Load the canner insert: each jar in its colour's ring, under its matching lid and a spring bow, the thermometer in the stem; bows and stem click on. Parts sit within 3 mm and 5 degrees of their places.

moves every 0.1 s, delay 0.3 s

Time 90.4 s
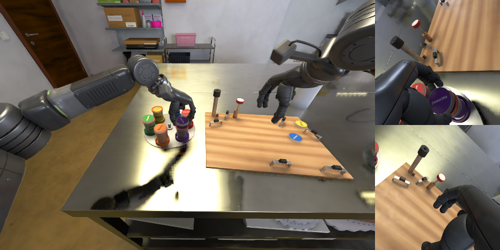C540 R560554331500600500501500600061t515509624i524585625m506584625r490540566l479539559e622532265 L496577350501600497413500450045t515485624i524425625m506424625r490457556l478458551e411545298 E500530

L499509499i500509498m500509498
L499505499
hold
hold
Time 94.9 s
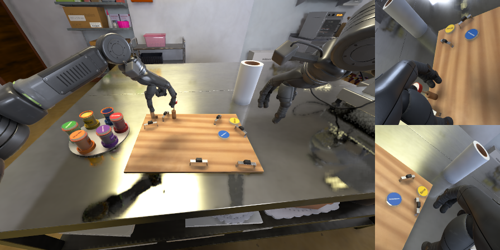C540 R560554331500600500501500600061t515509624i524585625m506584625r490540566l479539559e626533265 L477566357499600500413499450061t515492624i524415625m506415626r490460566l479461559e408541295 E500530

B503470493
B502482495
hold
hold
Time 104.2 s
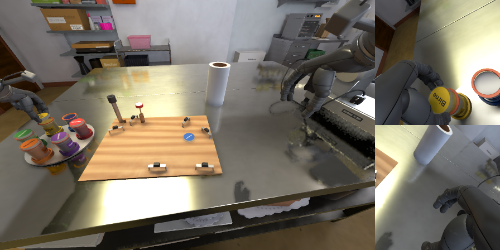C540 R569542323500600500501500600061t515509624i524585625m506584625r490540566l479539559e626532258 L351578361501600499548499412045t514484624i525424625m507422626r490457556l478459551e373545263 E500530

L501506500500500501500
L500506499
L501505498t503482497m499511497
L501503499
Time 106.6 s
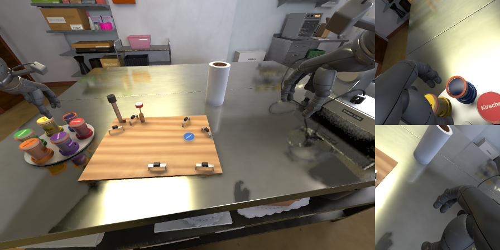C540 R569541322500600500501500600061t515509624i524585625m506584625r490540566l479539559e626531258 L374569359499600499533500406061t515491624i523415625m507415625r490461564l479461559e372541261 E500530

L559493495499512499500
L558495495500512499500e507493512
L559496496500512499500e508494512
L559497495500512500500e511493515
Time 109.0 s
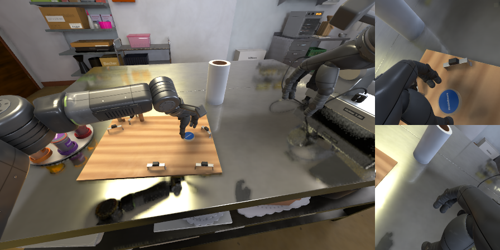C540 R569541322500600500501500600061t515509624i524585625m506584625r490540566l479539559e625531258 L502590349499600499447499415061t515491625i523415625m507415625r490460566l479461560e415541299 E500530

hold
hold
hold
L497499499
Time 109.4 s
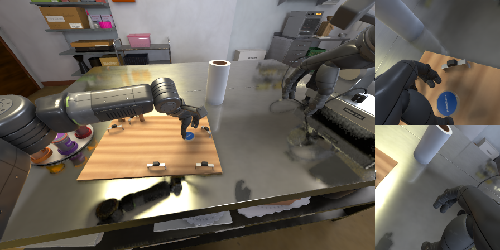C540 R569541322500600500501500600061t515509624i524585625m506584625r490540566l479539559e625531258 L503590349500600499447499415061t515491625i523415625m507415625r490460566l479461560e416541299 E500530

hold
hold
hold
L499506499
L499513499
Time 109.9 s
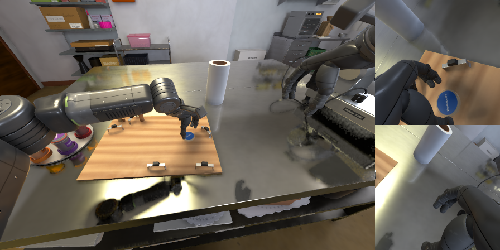C540 R569541322500600500501500600061t515509624i524585625m506584625r490540566l479539559e625531258 L502590349500600499447499415061t515491625i523415625m507415625r490460566l479461560e415541299 E500530

L498517499
L498515500
L499510499
hold
hold
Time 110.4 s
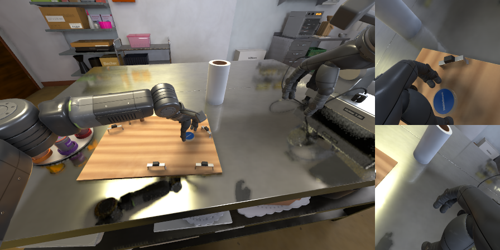C540 R569541322500600500501500600061t515509624i524585625m506584625r490540566l479539559e625531258 L502595349500600499447499415061t515491625i523415625m507415625r490460566l479461560e415545299 E500530

hold
Lt500495500i500505500m500506500
Lt500489500i500511500m500511500
Lt500489500i500512500m500511500
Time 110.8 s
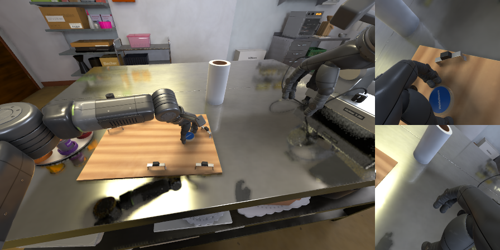C540 R569541322500600500501500600061t515509624i524585625m506584625r490540566l479539559e625531258 L502597349500600499447499415061t515491625i523415625m507415625r490460566l479461560e415545299 E500530

Lt500497500i500501500m500502500
Lt500491499i500501500m500502499r500500498l500500498
Lt501484498i499504499m499505498r500500497
L499493499t501483497i499507498m499508497l501500497
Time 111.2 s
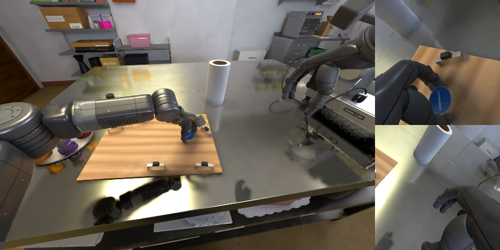C540 R569541322500600500501500600061t515509624i524585625m506584625r490540566l479539559e625531258 L502597349500600499447499415048t515486625i524423626m507423626r490460566l479461560e415545299 E500530

L498483499t501482497i499510498m500511497r500500497
L489474497500498500500r500500497l501499497
L473470494500496500500e480485489
L459471491500494500500r500500497l500500498e468484482
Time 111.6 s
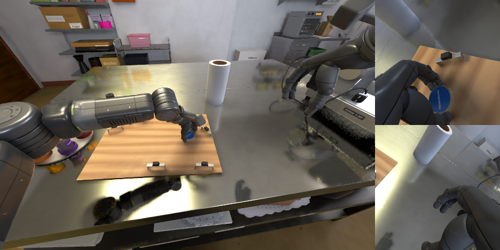C540 R569541322500600500501500600061t515509624i524585625m506584625r490540566l479539559e625531258 L502595349500600499447499415046t516483624i523423625m506422625r491460562l479461557e415544299 E500530

L451474490500493500500i499509499l500500498e463488478
L449477489500493500500r499499497l500500498e463492476
L449478488500493500500e464495474
L448478489500493500500l500499498e464496471
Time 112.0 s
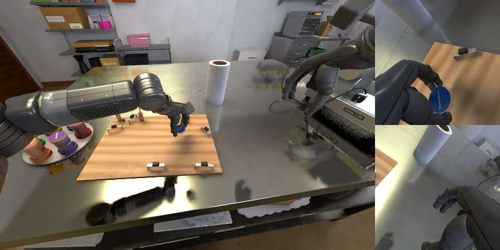C540 R569541322500600500501500600061t515509624i524585625m506584625r490540566l479539559e625531258 L487584346500600500454500411046t516484625i524423625m506423625r491460559l479460554e403539293 E500530

L447480489499492500500e467496470
L446484491499492500500r500499499
L445489494499492501500
L444493498500492501500
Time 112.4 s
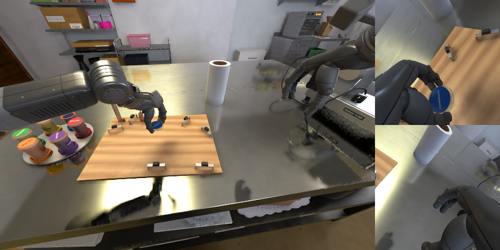C540 R569541322500600500501500600061t515509624i524585625m506584625r490540566l479539559e626531258 L467575342500600500464500407046t516484625i524423625m506423625r490459557l478459552e388537281 E500530

L444497500500492500500t500482497r500498499l500499500
L444498504500492500500e480507473
L444499508500491500500e485505477
L444499512500491500500e488505481
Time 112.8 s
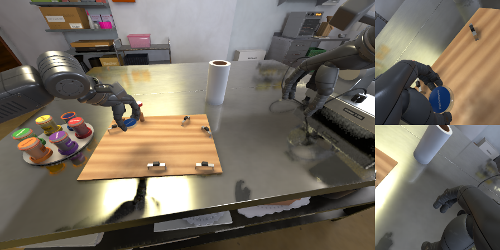C540 R569541322500600500501500600061t515509624i524585625m506584625r490540566l479539559e626531258 L444572341500600499475499403046t515484625i524423625m506423625r490458556l478459551e377540269 E500530

L446499514500492501500
L446499515500492501500
L448498515500492500500
L447499516500491500500
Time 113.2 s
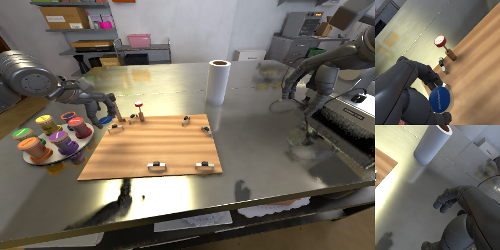C540 R569541322500600500501500600061t515509624i524585625m506584625r490540566l479539559e626531258 L421572346500600499486499401046t515484625i524423625m506423625r490457556l478458551e372542261 E500530

L447501518500491500500
L448503520500492501500e502499504
L449505522500492501500e504498507
L451505524501492501500e507499514
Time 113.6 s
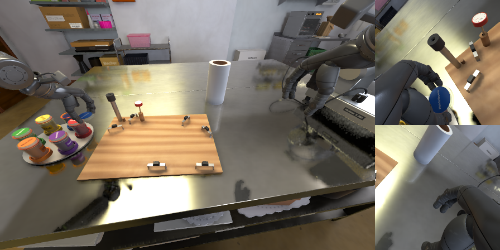C540 R569541322500600500501500600061t515509624i524585625m506584625r490540566l479539559e626531258 L399572353501600498498498400046t515484625i524423625m506423625r490457556l478458551e371544259 E500530

L453507525501492501500e509502516
L461506522501493501500e510501517
L470506516500495501500e510499517
L482502509500497500500
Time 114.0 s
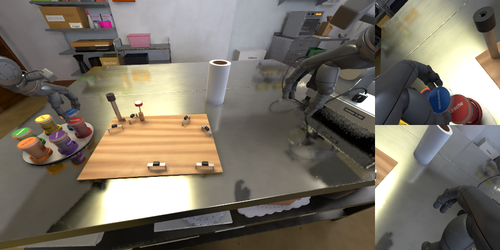C540 R569541322500600500501500600061t515509624i524585625m506584625r490540566l479539559e626531258 L379575363501600498509498400046t515484625i524423625m506423625r490457556l478458551e373544264 E500530

L493499504
L499499500
L502498499501500501500
L501498499
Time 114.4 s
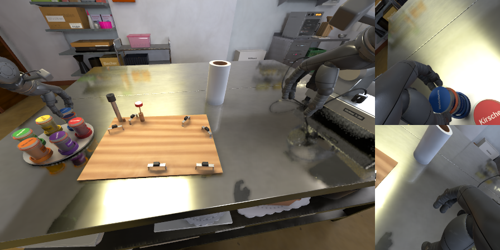C540 R569541322500600500501500600061t515509624i524585625m506584625r490540566l479539559e626531258 L370578368501600498515498401046t515484625i524423625m506423625r490457556l478458551e376544268 E500530

hold
hold
hold
L502498499
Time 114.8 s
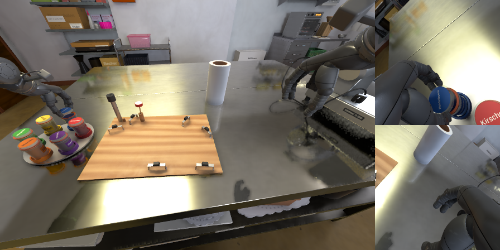C540 R569541322500600500501500600061t515509624i524585625m506584625r490540566l479539559e626531258 L370578368500600499515499401046t515484625i524423625m506423625r490457556l478458551e376544268 E500530

Lt502482497m500510498
L502498499
hold
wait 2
L500504500
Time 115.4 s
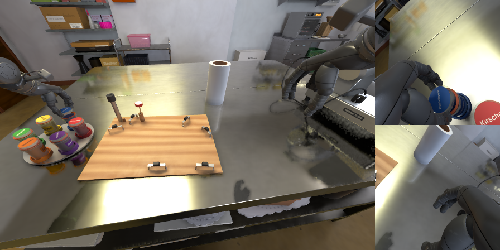C540 R569541322500600500501500600061t515509624i524585625m506584625r490540566l479539559e626531258 L371577368500600499515499401046t516484625i524423625m506423625r490457556l478458551e376544268 E500530

L500508500499500501500
L500511499
L501509499
hold
L501501499
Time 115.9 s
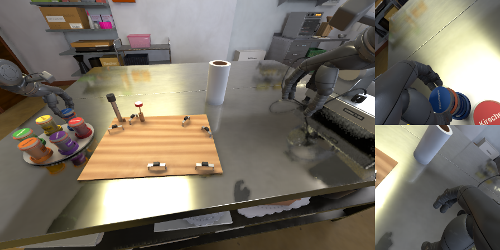C540 R569541322500600500501500600061t515509624i524585625m506584625r490540566l479539559e626531258 L371580369500600498515498401046t516484625i524423625m506423625r490457556l478458551e376545268 E500530

hold
hold
L500500499t500486498i499507500m500507499
Lt500495500i500502500m500502500
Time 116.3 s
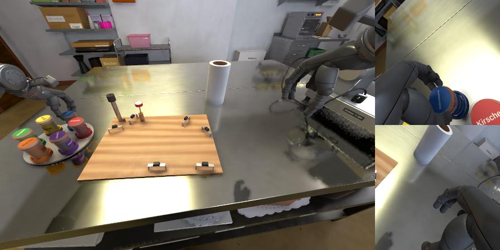C540 R569541322500600500501500600061t515509624i524585625m506584625r490540566l479539559e626531258 L371582369499600498515498401046t516484625i524423625m506423625r490457556l478458551e376546268 E500530

Lt500501500i500499500m500499500
Lt500501500m500499500
L500499499t500501500i500498500m500498500
L500496499t500502500i500498500m500498500
L501488499t500506500i500494500m500495500r500501501l500501501
L503480498501501500500m500495500r500501502l500500503
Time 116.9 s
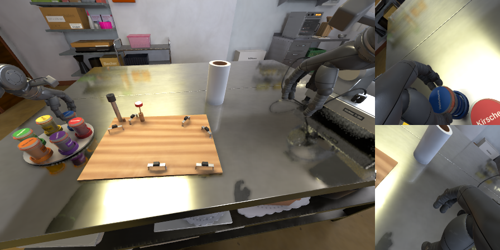C540 R569541322500600500501500600061t515509624i524585625m506584625r490540566l479539559e626531258 L370582369499600498515498401049t516486625i524422625m506421625r490457556l478458551e376546268 E500530

L514475494501505500500t500503500r500502506l500501504
L527475489500510500500r500501504l501503504
L540480485500514500500t499500500r500503504l501502504
L548488482500517499500r500502504l501501504e494497490
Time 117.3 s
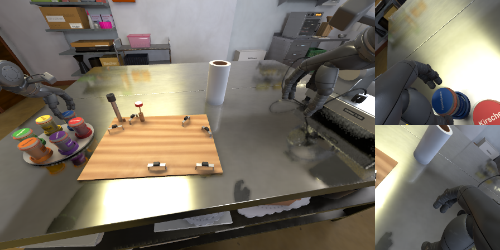C540 R569541322500600500501500600061t515509624i524585625m506584625r490540566l479539559e626531258 L371578368499600498513498401060t516491625i524416625m507416625r490458557l478459553e376544268 E500530

L552491480500519499500
L552492480500519499500
L553492480500519500500r500499501l500500501
L553493480500519499500r500499501
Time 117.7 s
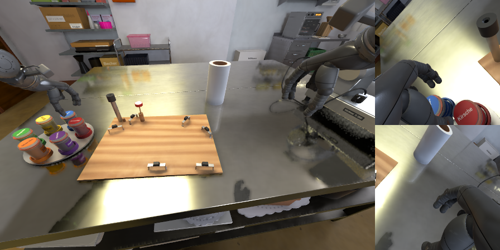C540 R569541322500600500501500600061t515509624i524585625m506584625r490540566l479539559e626531258 L388571362500600499493499400061t515491625i524416625m507415625r490461564l479461558e374542264 E500530

L551493481500519499500r500499501e501497501
L547493482500518499500
L538494485500514500500
L527496489500510500500
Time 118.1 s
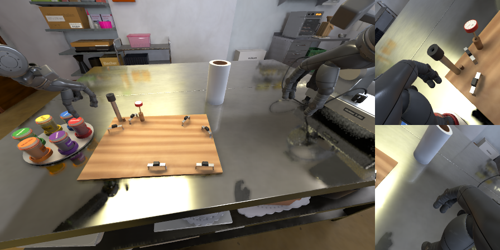C540 R569541322500600500501500600061t515509624i524585625m506584625r490540566l479539559e626531258 L409568354500600499467499406061t515491625i524416625m507415625r490460565l479461560e373542263 E500530

L514497494
hold
L500499499
hold
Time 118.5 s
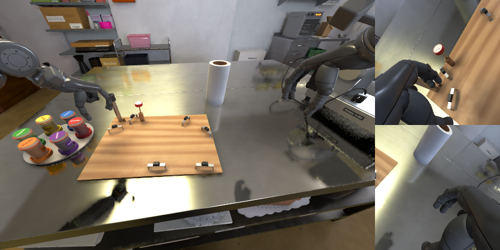C540 R569541322500600500501500600061t515509624i524585625m506584625r490540566l479539559e626531258 L423566349499600500450499413061t515491625i524416625m507415625r490460566l479461560e374542264 E500530

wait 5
Ri499501500
Rt500495501i498506501m499489497
Rt500488501i495514501m498468479 L500499499
Rt500483499i494516499m499463461
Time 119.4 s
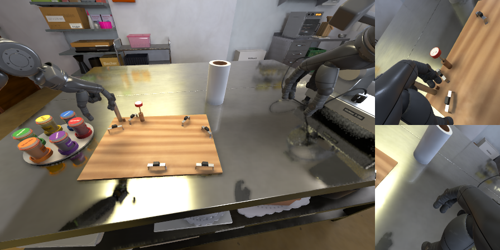C540 R569541322500600500501500600061t515509624i524585625m506584625r490540566l479539559e626531258 L423567349499600500450499413061t515491625i524416625m507415625r490460566l479461560e374542264 E500530

Rt500485498i494513497m501475457
hold
Rm501498489
Ri499502499m501499496
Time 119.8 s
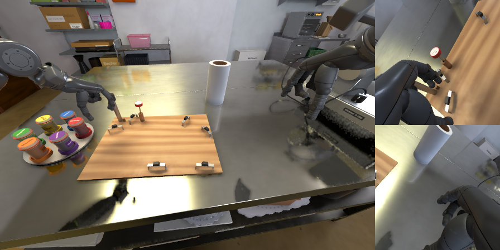C540 R569541322500600500501500600066t515492624i517601625m505545587r490540566l479539559e626531258 L423567349499600500450499413061t515491625i524416625m507415625r490460566l479461560e374542264 E500530

hold
Rm500500499
Li499499500
Lt500504500i498494501m499509498
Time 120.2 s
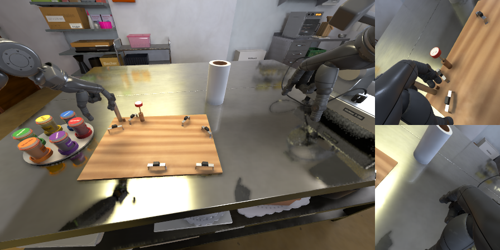C540 R569541322500600500501500600070t515488623i515603625m506543575r490540566l479539559e626531258 L423567349499600500450499413061t515491625i524416625m507415625r490460566l479461560e374542264 E500530

Lt500511500i495487500m498526483
Lt500517499i494485499m499538461
Lt501516498i494486497m501528457
Lt500510498i496491498m501513469
hold
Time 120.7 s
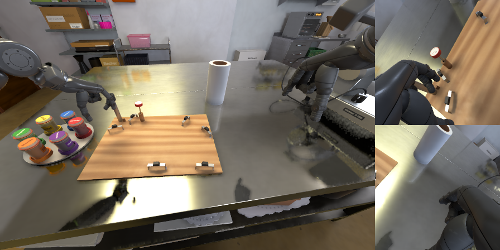C540 R569541322500600500501500600070t515488623i515602625m506543574r490540566l479539559e626531258 L423567349499600500450499413063t515502625i519403626m505444606r490460566l479461560e374542264 E500530

Lm500501495
Lt500501500
hold
hold
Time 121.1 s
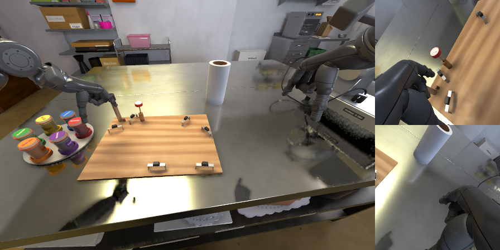C540 R569541322500600500501500600070t515488623i515602625m506543574r490540566l479539559e626531258 L423567349499600500450499413071t515512623i515394624m506457575r490460566l479461560e374542264 E500530

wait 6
R494504503500498500500t500505501i500499500
R486511509500495500500t500511501i500493500
R475519516500492500500t500516501i500489500
R468523521500490500500t500513500
R464526523500488500500t500512500i500490500
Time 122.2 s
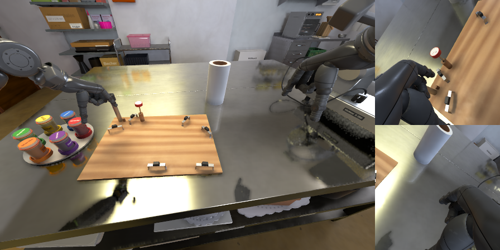C540 R568542323500600500499500600066t515491624i515600626m506543574r490540566l479539559e625531260 L423567349499600500450499413072t515512623i515394624m506457574r490460566l479461560e374542265 E500530

R463528524501487500500t500513500i500488500e485503523
R463529525501487501500t500514500i500488500
R464528524500488501500t500511500i500489500
R463528524500488501500t500509500i500490500
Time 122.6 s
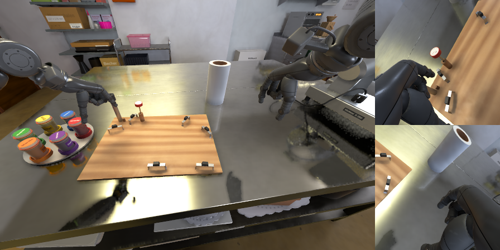C540 R555552332500600499484501599042t515508624i515587626m506543575r490540566l479539559e620533269 L423567349499600499450499413072t515512623i515394624m506457574r490460566l479461560e374542264 E500530

R463528524501488500500t500501500i500496500m500500499
R463528524501487500500t500498500i500498500m500501500 L500499499
R464528524501488500500t500502500i500498500m500501500
R466528523501488501500t500506499i500493499m500500499r500500499
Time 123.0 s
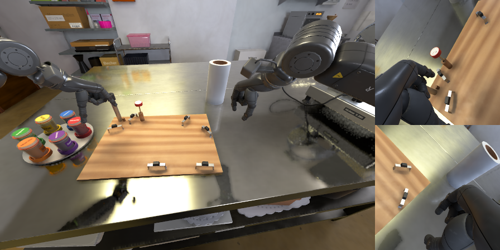C540 R539564342500600499467501594021t515522624i515572626m506543574r490540566l479539559e611536280 L423566349499600500450499413072t515512623i515394624m506457574r490460566l479461560e374542264 E500530

R470528520501490501500t500502500i500498500m500499500r501500500
R480525513501493501500t500502500i500497500r500500499
R491521506t500500501i500502500m500500501r500500501
R499512501r499500500
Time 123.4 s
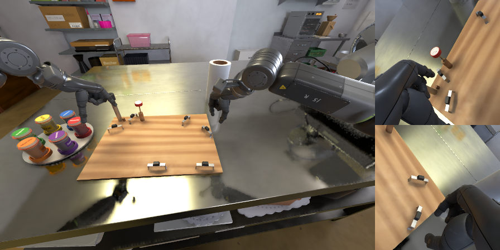C540 R525576352500600500451500587017t515524624i515568625m506544574r490540566l479539559e601542289 L423566349499600500450499413072t515512623i515394624m506457574r490460566l479461560e374542264 E500530

R501504499500500500500
hold
hold
hold
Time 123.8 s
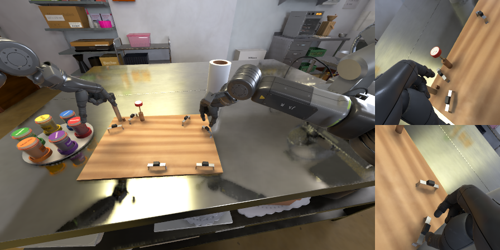C540 R521584355500600500448500585017t515524625i516569625m506543574r490540566l479539559e599545291 L423566348499600500450499413072t515512623i515394624m506457574r490460566l479461560e374542264 E500530

hold
hold
R503499499
hold
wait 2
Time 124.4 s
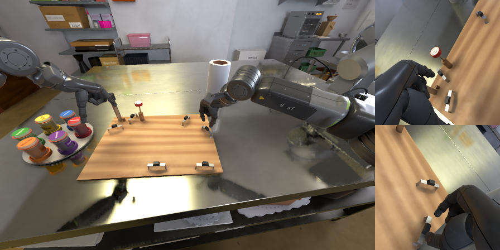C540 R521584355500600500448500585017t515524625i516570625m506543574r490540566l479539559e599545291 L423566349500600500450499413072t515512623i515394624m506457574r490460566l479461560e374542264 E500530

R501506498
R500513498
R500517499
R500515499
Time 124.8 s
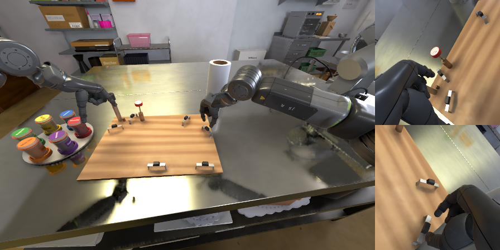C540 R521585355500600500447500585017t515524625i516570625m506543574r490540566l479539559e600545291 L423566349500600500450499413072t515512623i515394624m506457574r490460566l479461560e374542264 E500530

R501510499
hold
R501499499
Rt500500499
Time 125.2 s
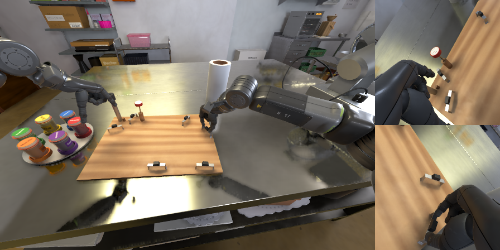C540 R521591355500600500447500585017t515524625i516570625m506543574r490540566l479539559e600548291 L423566349500600499450499413072t515512623i515394624m506457574r490460566l479461560e374542264 E500530

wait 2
Rt500506500i500496500 Lt500495502i500505502
Rt500511500i500490500 Lt500489502i500511502
Ri500489500 Lt500489501i500511501
Rt500501499i500499499 Lt500488500i500511500
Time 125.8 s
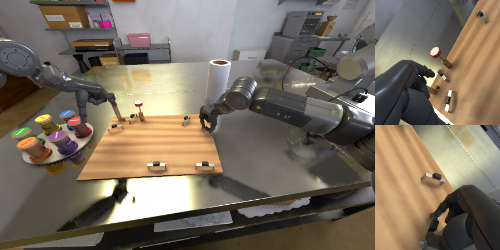C540 R521591355500600500448500585017t515525624i516570625m506543574r490540566l479539559e600548291 L423566349500600500450499413072t515512623i515394624m506457574r490460566l479461560e374542264 E500530

Rt501504498i501496498m500500498r500500498l500500498 Lt500490500i500511500
Rt501511496i502491496m500500497r500500497 Lt500489500i500512500
Rt501512496i501489496m500500497l501500497 Lt500488500i500512500
Rt501513496i502488496m500500497r500500497 Lt500490500i500512500
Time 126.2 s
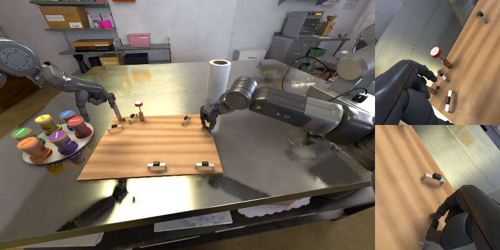C540 R521591355500600500447500585007t515531624i515563625m506544574r490540566l479539559e600548291 L423566349500600500450499413049t515498625i515409625m506457574r490460566l479461560e374542264 E500530

Rm500500497r500500497l501501498 Lt500490500i500511500
Rm500500497l500500498 Lt500491500i500505500
Rm500500497r500500497l500500498 Lt500500499
Rm500500497l500500498 Lt500497499i500507499m500500499l500500499
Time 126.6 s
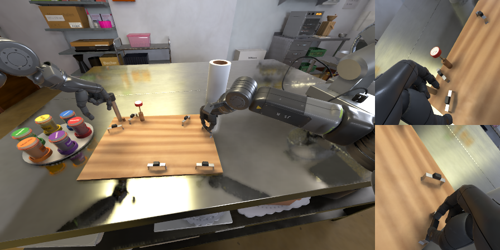C540 R521591355500600500448500585005t515533623i516562624m507544571r490540562l479540556e600548291 L423566349500600500450499413029t515484625i515425626m506457574r490460566l479461560e374542264 E500530

Rm500500497r500501497l500501498 Lt500499500i500503500m500499500l501500500
Lt500497500i500503500
Rm500500497r500501498l500501498 Lt501490498i501508498m500500498r500500498l500500498
Lt500500501i499500500m500500501r500500501l499500500
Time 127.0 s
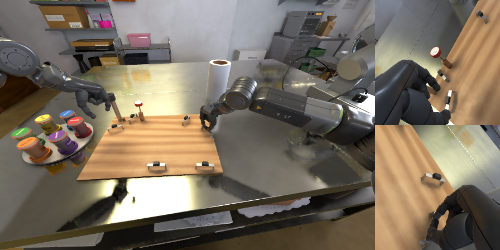C540 R521591355500600500447500585005t515533623i517562624m507544567r490540559l478540554e600548291 L423566349500600500450499413020t515479624i515431625m506457574r490460566l478461559e374542264 E500530

R501494499 L506499497500502500500t500500501m500500501r500500501l500500501
R501484499i501488497m500501499r500501499l500501499e499490499 L516500493500505500500i499495501
R504471502500502500500 L529502488500510500500
R510460506500506500500 L542504483500514500500
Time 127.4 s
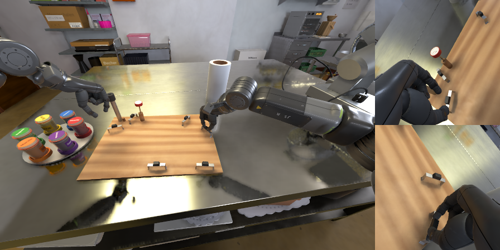C540 R521591355500600500448500585005t515533623i517562624m507544563r490541557l478541551e600548291 L423566348500600499449499414016t515476625i515432625m506457574r490460566l478461559e374542264 E500530

R516455511500510500500i501487496r500502499 L550506479500517500500
R520453515500512500500t502513496 L554506479500518500500e510498515
R521454515500513500500 L554506479500518500500e511495515
R521454515500513500500 L554506478500518500500
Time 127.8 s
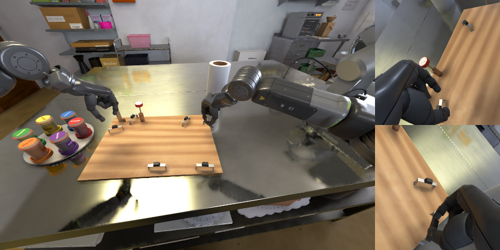C540 R524579357500600500452500588005t515533623i516562625m507545563r490542556l478542551e599541291 L436569344500600499437499422017t515476625i515431625m506456574r490460566l479461560e376543267 E500530

R517459513501512500500 L553505478500518499500
R513470509501509500500 L553506478500518499500
R508482505500505500500 L553507479500518500500
R504492502500502500500 L554506479500518500500e525499526
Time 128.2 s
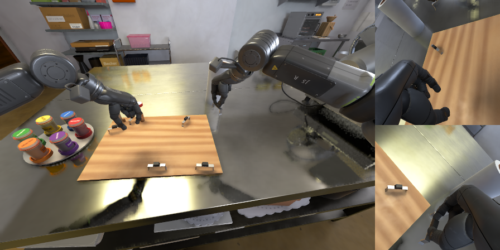C540 R532561364499600500469500595005t516534623i515562625m507545563r490543555l478542551e596533290 L457572335499600500419499441017t515476625i515431625m506456574r490460566l479461560e381541274 E500530

L553506478500518500500e528498526
R501499499 L553506478500518500500e531498526
L553506478500518499500e534501526
L554506478499518499500e538502526
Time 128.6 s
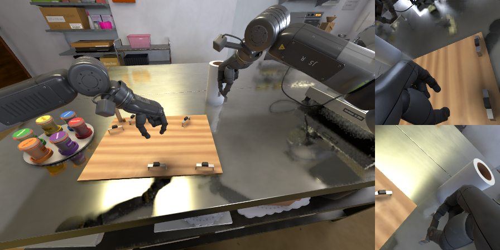C540 R534554366499600500475500597005t516534623i515562625m507545563r490543555l478542551e595530290 L479574327499600500407499463017t515476625i515431625m506456574r490460566l479461560e391541284 E500530

L552507478500518500500e541503525
L550507479500517500500e541503522
L540512483500514499500
L524516490500508499500
